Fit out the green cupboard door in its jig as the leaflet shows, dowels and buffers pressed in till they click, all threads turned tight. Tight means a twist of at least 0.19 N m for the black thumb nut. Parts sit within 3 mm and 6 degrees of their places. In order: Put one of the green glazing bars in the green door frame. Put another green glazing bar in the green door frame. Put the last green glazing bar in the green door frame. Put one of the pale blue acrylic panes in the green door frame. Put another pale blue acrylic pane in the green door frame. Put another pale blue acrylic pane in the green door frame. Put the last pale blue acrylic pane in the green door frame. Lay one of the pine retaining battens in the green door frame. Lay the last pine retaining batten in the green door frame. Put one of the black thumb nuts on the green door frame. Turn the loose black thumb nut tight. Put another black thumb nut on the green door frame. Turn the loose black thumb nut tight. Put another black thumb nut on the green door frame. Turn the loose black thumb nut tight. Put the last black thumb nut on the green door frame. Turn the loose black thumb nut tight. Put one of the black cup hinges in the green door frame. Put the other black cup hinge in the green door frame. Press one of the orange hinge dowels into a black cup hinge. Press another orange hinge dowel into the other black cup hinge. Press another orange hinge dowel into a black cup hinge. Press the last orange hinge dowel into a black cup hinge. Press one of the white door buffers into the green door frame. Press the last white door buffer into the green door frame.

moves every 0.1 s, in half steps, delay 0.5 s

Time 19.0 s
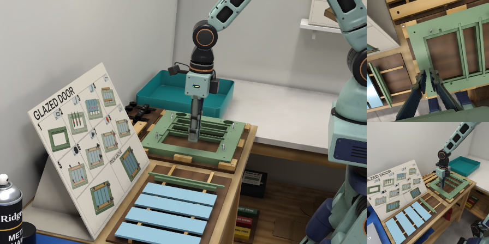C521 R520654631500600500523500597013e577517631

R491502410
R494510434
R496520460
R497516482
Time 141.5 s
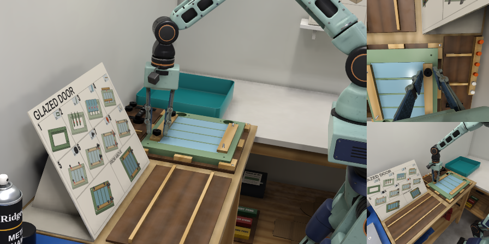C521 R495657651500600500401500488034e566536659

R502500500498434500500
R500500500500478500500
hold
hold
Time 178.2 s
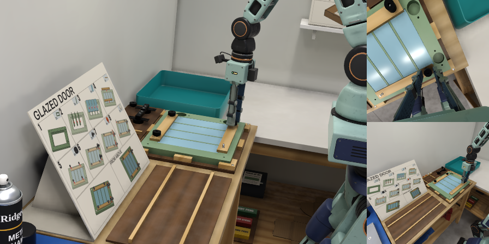C521 R553657683500600499534500594033e593514656

R500500500500384500500
R500500500500384500500
R500500500500384500500
R500500500500384500500
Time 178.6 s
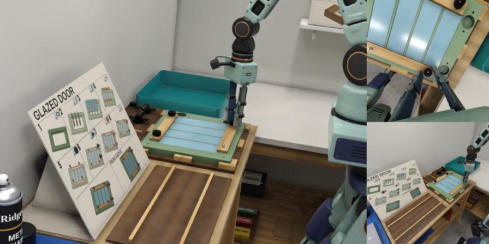C521 R553657683500600499448500586033e597514661

R500500500500384502500
R502502498500382500500
R502502500500390500500e526518541
R500500500500434500500
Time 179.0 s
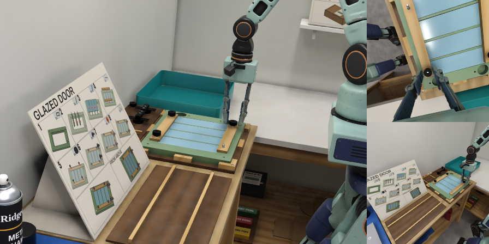C521 R553657683500600500401500513034e602516668

R500500500500478500500
hold
hold
R500500502498550500484
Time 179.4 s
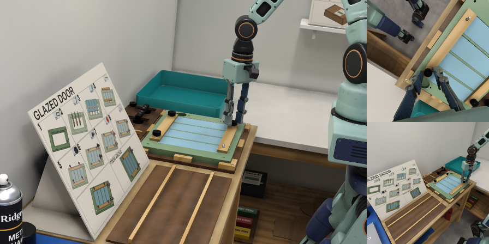C521 R553657683500600500428500431033e607518675

R500500500498600500500
R498498500500616500500
R500498500502616500500
R500498500500614500500
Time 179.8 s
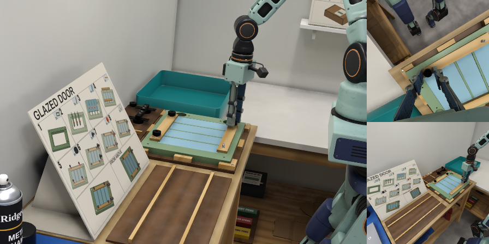C521 R553657683500600500452500412034e609519678

R500498500500616500500
R500498500500616500500
R500498502500616498500
R500498502500616498500
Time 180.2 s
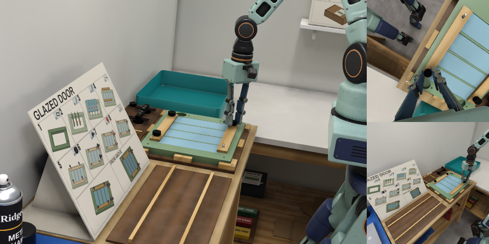C521 R553657683500600499411499455024e606517673

R500498500500616500500
R502498500500616500500
R502498500500614498500
R502498500500616498500
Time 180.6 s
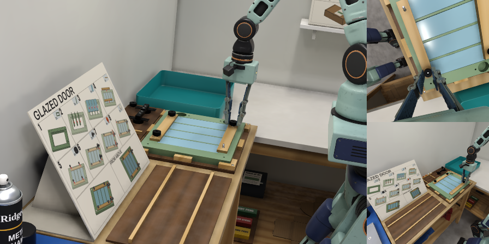C521 R553657683499600499409500540023e601515666

R500498500500616500500
R500498500500616500500
R500498500498616500500
R500498500498616500500
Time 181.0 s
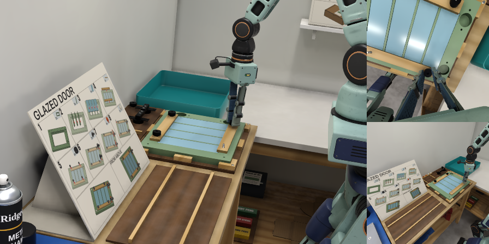C521 R553657683499600500473500596023e596514660

R500498500500616500500
R500498498500614500500
R500498498500616500500
R500498498500616500500
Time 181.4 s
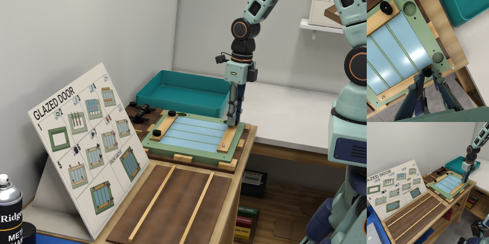C521 R553657683500600500558500581023e591514654

R500498500500618500500
R498498500500616500500
R498498500500614500500
R498498498500616500500
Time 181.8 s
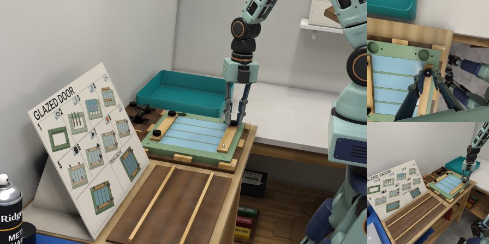C521 R553657683500600499600500506023e587514648

R498496500500600500510
R498496500500518500500
R500498500500428500500
R502502500500388500500
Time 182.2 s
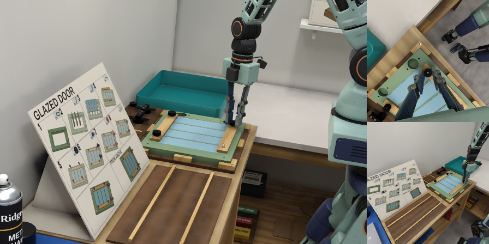C521 R553658683500600499567500426023e582515642

R502500500500382500500
R500500500500384500500
R500500500500382500500
R500500500502382500500
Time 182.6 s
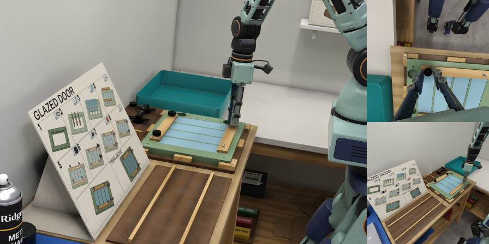C521 R552657683500600500517500401033e579517637

R500500500502384500500
R500500500500384500500
R500500502500386500500
R500500500500384500500
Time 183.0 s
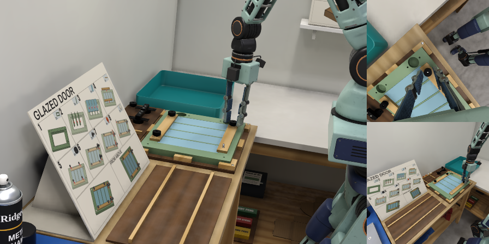C521 R553657683500600499586500449034e584515644

R500500498500382500500
R500500500500382500500
R500500500500384500500
R500500500500382500500
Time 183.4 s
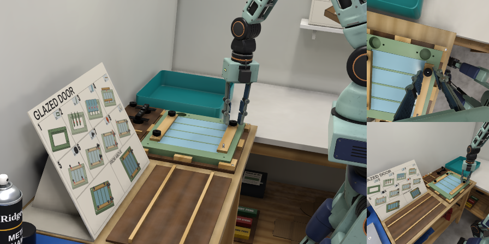C521 R553657683500600500593500536034e588514650

R500500500500384500500
R502500500500386500500e523504533
R502502500500384500500
R502502500500384500500
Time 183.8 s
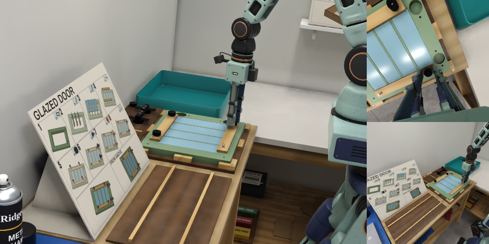C521 R553657683500600500531500595034e593514655

R500500500500384500500
R500500500500382500500
R500500500500384500500
R500500500500384500500
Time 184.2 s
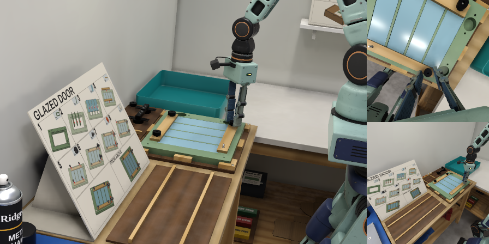C521 R553657683500600499445500583034e597514662

R500500500500384502500
R500502500500382500500
R500502500500392500500
R500500500500434500500
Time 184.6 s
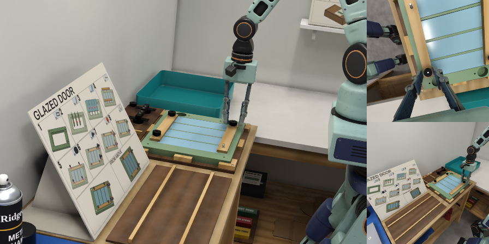C521 R553657683500600499400500509034e602516669

hold
hold
hold
R500500500500550500484
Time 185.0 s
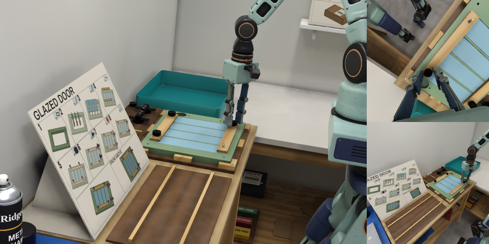C521 R553657683500600500431500428034e607518676

R500500500500600500500
R498500498500616500500
R500500500500616500500
R500500500500616500500
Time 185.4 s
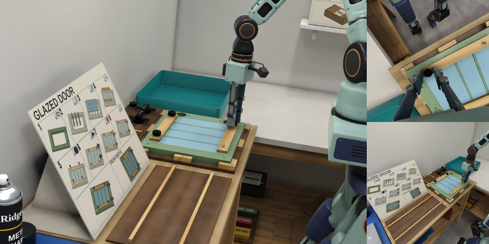C521 R553657683500600500455500411034e609520678

R500500500500616500493
R500500500500616500504
R500500500500618500500
R500498500500616500500
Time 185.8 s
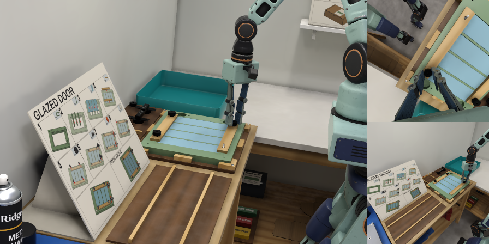C521 R553657683500600499412500452024e605517673

R500498500500616500500
R502498500500618500500
R502498500500616500500
R502498500500616498500
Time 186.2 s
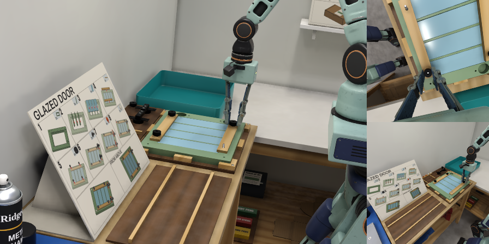C521 R553657683500600499407500538024e600515666

R500498500498616498500
R500498500498616500500
R500498500500616500500
R500498500500616500500
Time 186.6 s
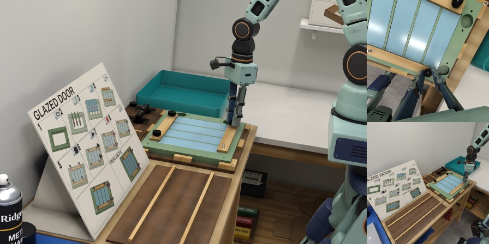C521 R553657683499600500471500596024e596514660

R500498500500616500500
R500498500500618500500
R498498500500618500500
R498498500500616500500
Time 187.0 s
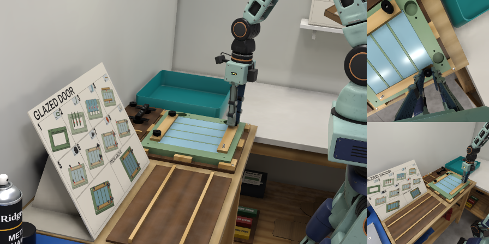C521 R553658683500600499557500582024e591514654

R498498500500616500500
R500498498500616500500e486504476
R500498498500616500500
R498498498500616500500
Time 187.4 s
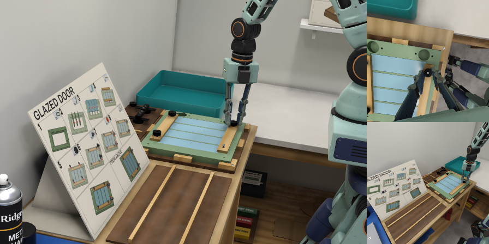C521 R553658683500600500600500507024e586514648

R498498500500600500510
R498498500500520500500
R502500500500432500500
R502500500500392500500
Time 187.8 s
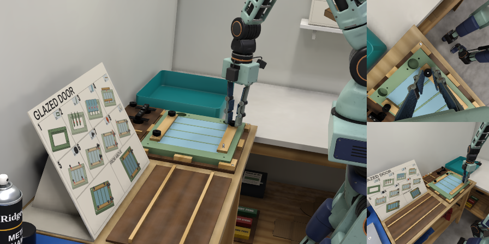C521 R553658683500600500568500427024e582515642

R500500500500384500500
R500500500500384500500
R500500500500384500500
R500500500500386500500
